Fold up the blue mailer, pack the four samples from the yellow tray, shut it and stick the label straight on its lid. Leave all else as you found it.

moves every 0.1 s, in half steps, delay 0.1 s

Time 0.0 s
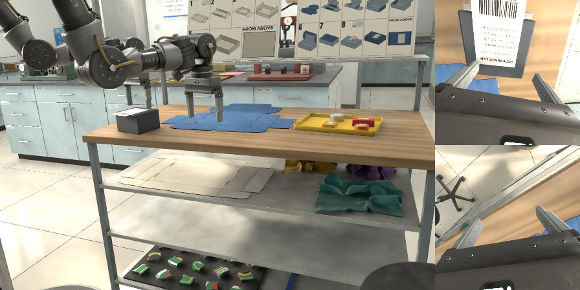C517 R485559522500600500426500567110e427512470 L420559593500600500426500568110e351505558

hold
L500476500
L500438500
L500432500
L500462500
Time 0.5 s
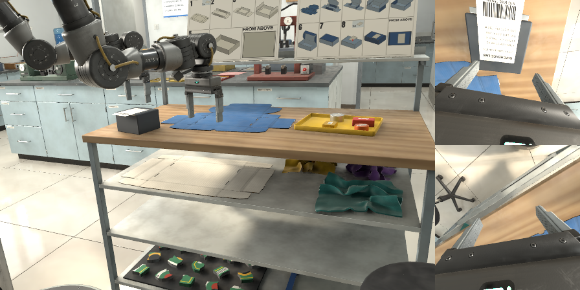C517 R485559522500600500426500567110e428512470 L420550593500600500426500568110e351505559

L498492499
hold
hold
hold
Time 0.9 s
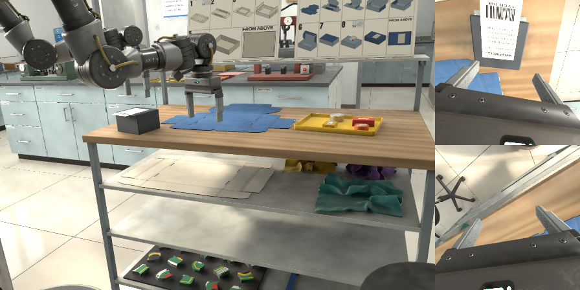C517 R485559522500600500426500567110e428512470 L420549593500600500426500568110e351505559

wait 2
B500500495
B500500488
B500500478
B500500470
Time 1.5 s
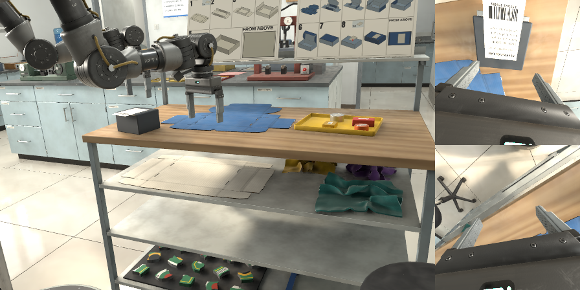C517 R486559519500600500427500569110e427512469 L422549591500600500428500569110e352505559

R502500496 B500500462
L504500497 B500500455
B500500448
B500500440
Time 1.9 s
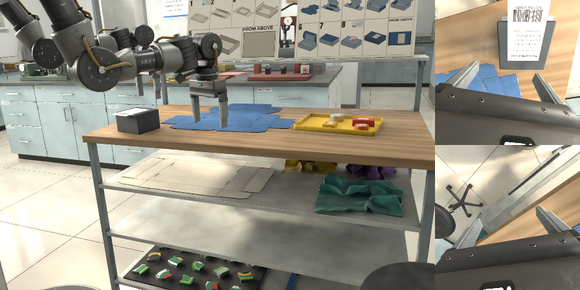C517 R489559502500600500436500577110e426512461 L435549581500600500436500577110e360504558

R499500497 B500500434
B500500429
B500500424
L500498498 B500500420
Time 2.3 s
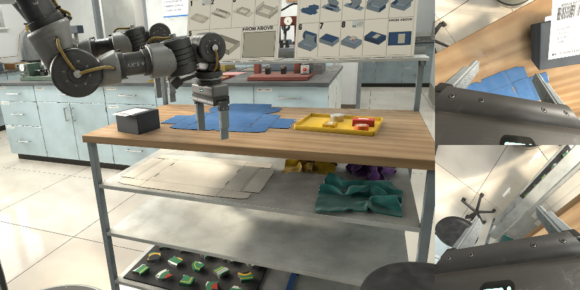C517 R490559470500600500454500589110e418512442 L455549559500600500455500589110e378504552

B500500417
B500500416
B500500414
B500500413
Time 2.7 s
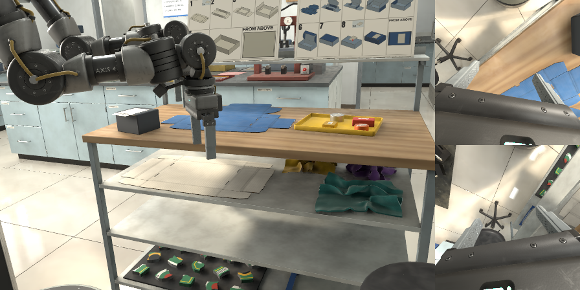C517 R485559439500600500474500597110e410512429 L469549534500600500474500597110e390504544

B500500412
B500500414
B500500416
B500500419
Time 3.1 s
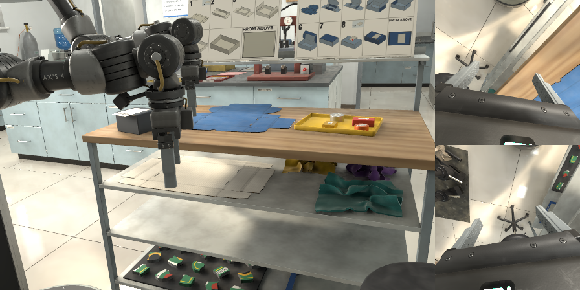C517 R470559406500600500499500600110e395512415 L478549501500600500499500600110e405504531

B500500422
B500500427
B500500432
L499500503 B500500438
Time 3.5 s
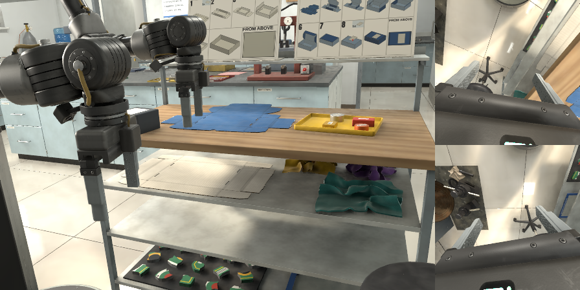C517 R451559380500600500521500598110e379512405 L480549472500600500521500598110e415504516

B500500446
B500500452
R501498502 B500500459
B500500467
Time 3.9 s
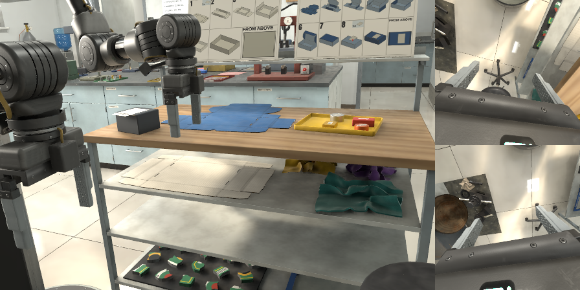C517 R434559365500600500535500594110e366512400 L476549451500600500536500593110e419504505

B500500475
R501500501 L500500503 B500500484
R503500503 L501500504 B500500492
hold
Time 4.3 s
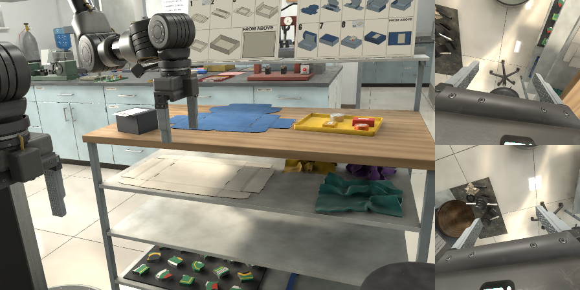C517 R426559360500600500542500591110e360512399 L474549443500600500542500591110e421504499

hold
hold
hold
hold
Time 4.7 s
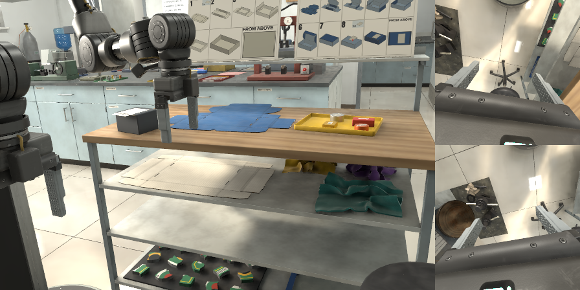C517 R427559360500600500542500591110e360512399 L474549443500600500542500591110e421504499

B504500499
B512500499
B522500498
B532500497
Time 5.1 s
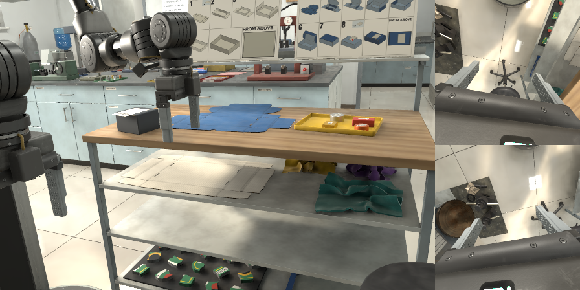C517 R428559359500600500542500591110e362512398 L476549442500600500542500591110e423505498

B541500495
B549500494
B556500493
B563499493
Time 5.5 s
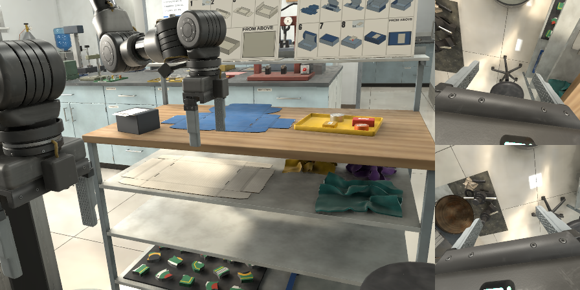C517 R446559348500600500543500590110e380512388 L495549431500600500544500590110e443505487

B567499492
B571499493
B573500494
B572500493
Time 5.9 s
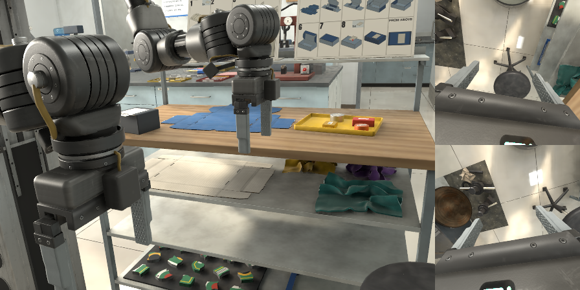C517 R466559335500600500545500589110e398512379 L517549417500600500546500589110e462504476

B571499492
B568499491
B564500494
B558500495
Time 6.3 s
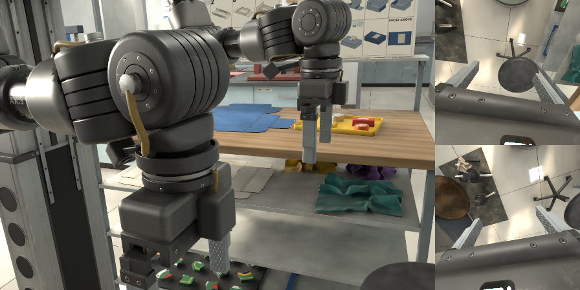C517 R489559320500600500547500588110e422512365 L542549400500600500548500588110e489504461

B551500494
B543500494
B534500496
B525500497
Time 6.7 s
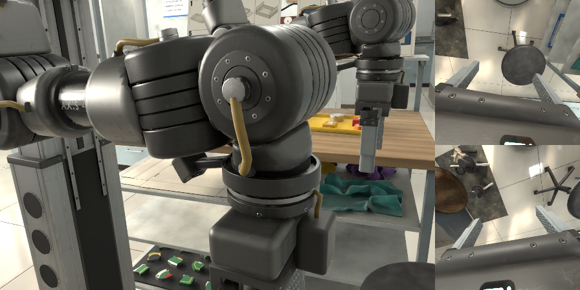C517 R505560309500600500548500588110e440512354 L559550389500600500549500587110e508504450

B515500498
B505500501
B500500505
B499500512
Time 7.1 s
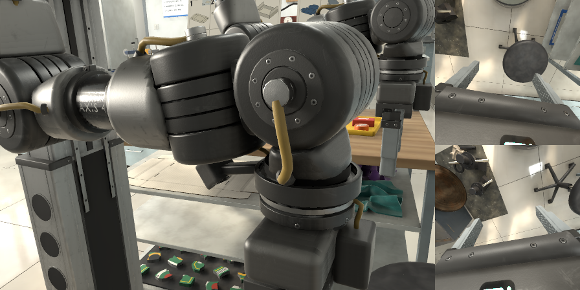C517 R509560306500600500549500587110e446512351 L564550386500600500549500587110e514504446

B500500520
R504500501 B500500528
L504502501 B500500535
B500500541
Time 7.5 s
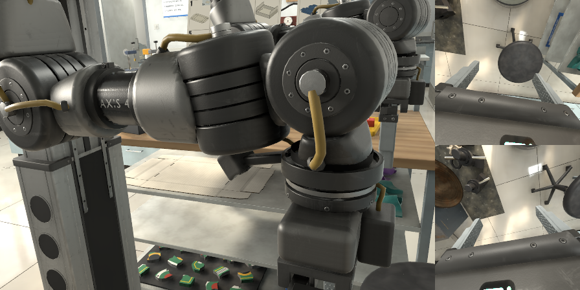C517 R517559311500600500543500590110e450512351 L566549394500600500543500590110e514504450

B500500547
B500500553
R501500502 L500500503 B500500559
B500500565
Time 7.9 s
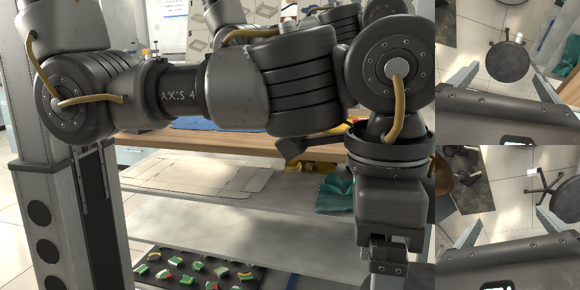C517 R533559324500600500530500595110e460512354 L570549412500600500531500595110e511505460

B500500569
B500500574
B500500578
B500500580
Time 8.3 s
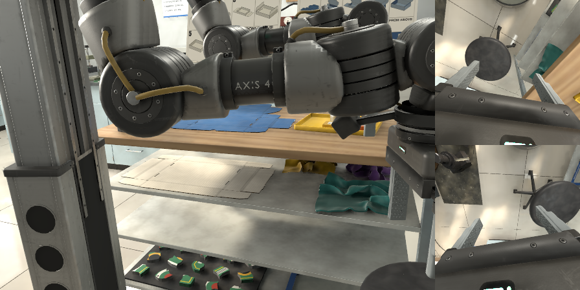C517 R554559346500600500510500600110e476512360 L572549440500600500510500599110e504505474

B500500583
B500500586
R501500502 B500500588
L498500502 B500500588
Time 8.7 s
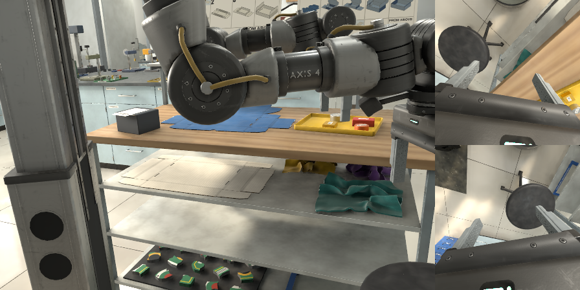C517 R571559377500600500486500599110e492512371 L566549472500600500486500599110e493505489

B500500589
B500500590
B500500588
B500500587
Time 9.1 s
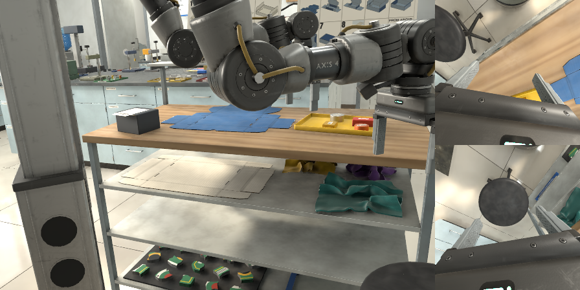C517 R582559418500600500458500591110e509512392 L550549508500600500459500591110e473505503

B500500584
B500500582
B500500578
B500500574
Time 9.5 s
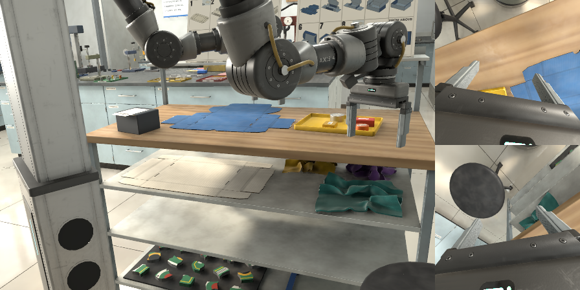C517 R582559448500600500440500580110e515512406 L532549530500600500441500580110e459505509

B500500570
B500500565
R501500498 L501498498 B500500561
B500500554
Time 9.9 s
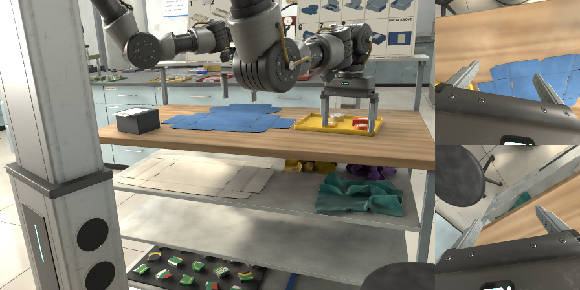C517 R577559476500600500426500567110e520512422 L511549546500600500426500567110e444505512

R499500497 B500500548
L501500498 B500500541
B500500535
R501500498 B500500528
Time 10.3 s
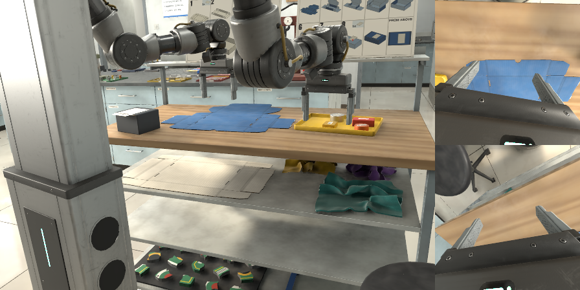C517 R570559494500600500417500556110e520512434 L496549555500600500418500557110e433505512

B500500521
R501500498 L503500500 B500500513
R503500497
hold
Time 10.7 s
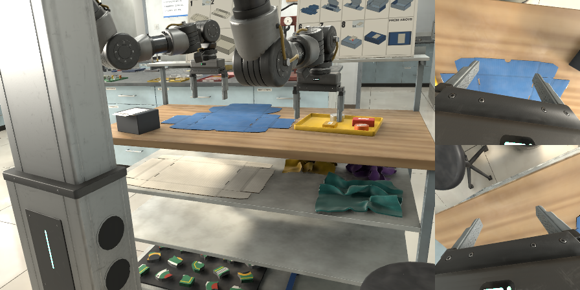C517 R566559501500600500414500552110e520512439 L489549558500600500415500552110e428505511

hold
hold
hold
R499498502
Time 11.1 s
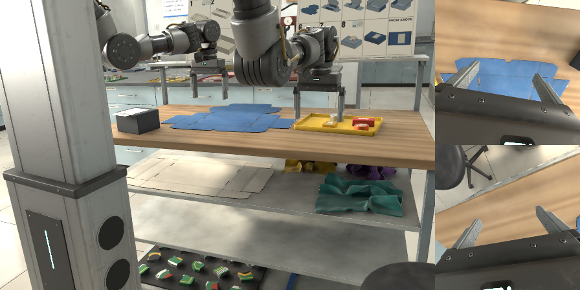C517 R567559501500600500414500552110e520512439 L489549558500600500415500552110e428504511

hold
hold
hold
R492490532509462479460 L500494516520534501460
R483478564519424458460 L500488534541568500460
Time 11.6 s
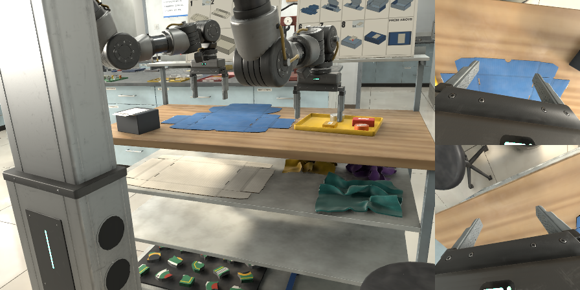C517 R567559501500600500414500552110e520512439 L489549558500600500415500552110e428504511

R472470584524402450460 L500484541551588501460
R469468584525400448460 L502484541552590499500
R468468588525400448460 L506482539552590499500
R467468590525398448460 L509482539553590502500
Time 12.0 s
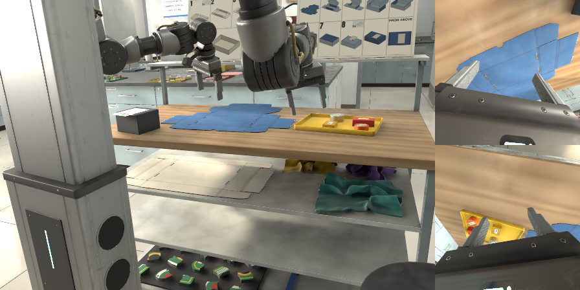C517 R562554515525594521403526499072e525513431 L490546565507595530452477585110e416507518

R464468590527398449465e600466471 L512482536551590501460
R460470589525396451500 L512484536550590502460
R456472588522400451500 L509486533548592501460
R454476587518402453500 L510486532547592503470
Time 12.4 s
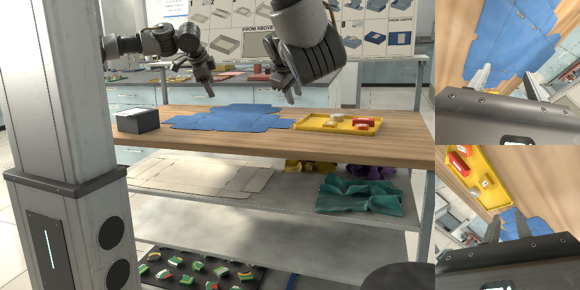C517 R555548533529578556439560448030e544507425 L492543572532580550508445583060e398501535

R452480583514406455500 L508490528543586505500
R455486579513410456500 L510492526542582506500
R455490577510412456500 L509496523540580508500
R455492577509412458500 L509496523540578508500
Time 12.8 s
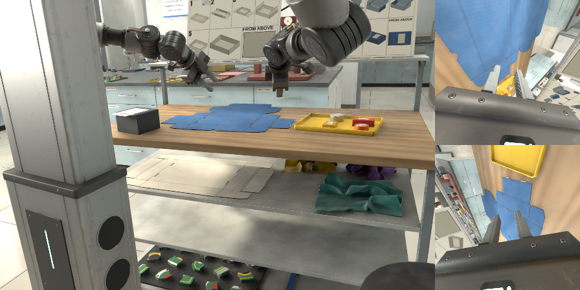C517 R546544550508565576502576435030e555498433 L493541578559567546551426544030e385487551

R452492577507410457500 L506498524539580509500
R452494574507412457500 L504500524538580511500
R453494573509412455500 L502502525538578511500
R457494568506418458500 L502504523538578511500
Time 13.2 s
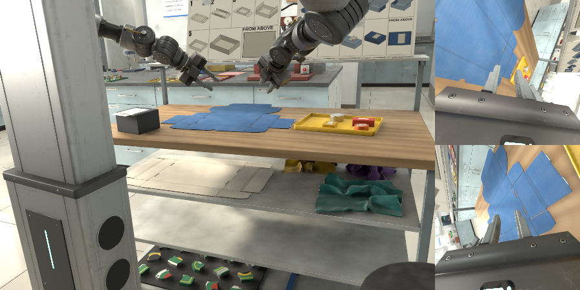C517 R536544564480562576558570458030e560488451 L495542582574562526566425490030e383478559

R474496544505446473500 L501506521538578513500
L500504518537574512500
R500502497498496499500 L500502513524548509500
hold
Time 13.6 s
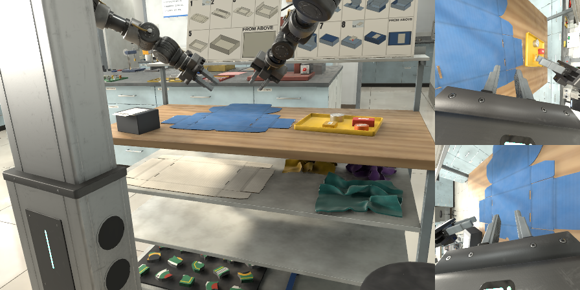C517 R530543574464565567582557488030e557477468 L494543586577564502552440439030e389468566

L501498498502504501500
hold
hold
hold
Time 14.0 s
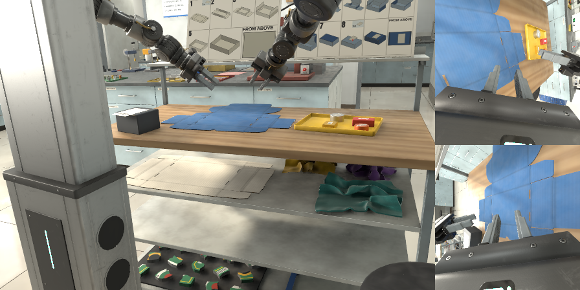C517 R531543574464565566581557488030e557477469 L495543586576565498547443432030e391466567

hold
R501498498
R501498498 L503498497
hold
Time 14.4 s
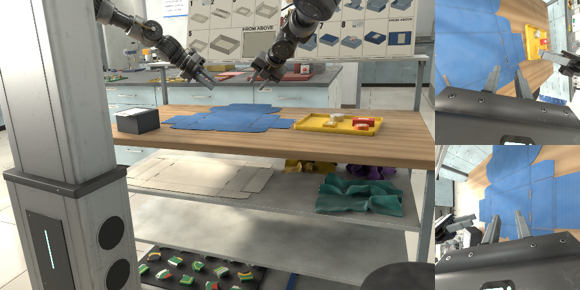C517 R531543574464565566581557488030e557477469 L495543587576566498547443432030e391466567

hold
hold
R501504498 L500504500
R501514498e500516497 L498514499e499512502
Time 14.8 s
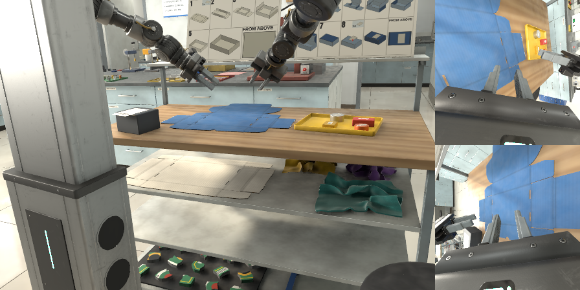C517 R531543574464566566581557488030e557477468 L495543587576565498547443432030e392466567

R498530499e500534497 L498530499e499528502
R498546499e498546499 L500546500e500544500
R500556503e496548502 L502556501e505550497
R502556501e496548502 L500556500e503552497
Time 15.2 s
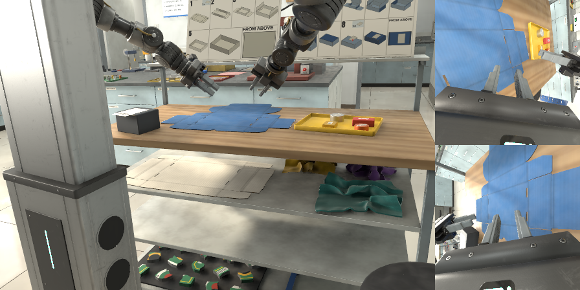C517 R531550573464566566581557488030e557482468 L495550586576565498547443432030e392471567

R500550500e497548500 L500552500e501550498
R501544498e501546498 L500544500e500546500
R498544499e501546498 L500544497e500544500
R500546500e500546500 L500544500e500546500
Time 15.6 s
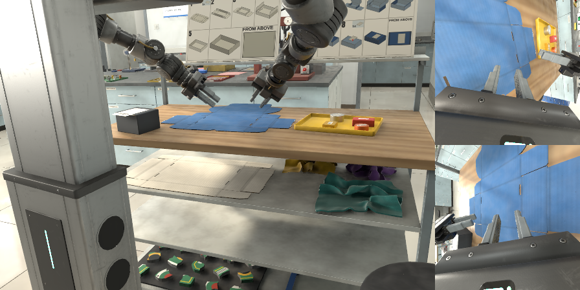C517 R531560574464565566581557488030e556492469 L495560586576565498547443432030e392481566

R500544500e501546498 L500546500e500546500
R500540500e501544498 L500542500e499544502
R500532500e505542497 L498534499e495538503
R501520498e505528497 L500516500e495524503
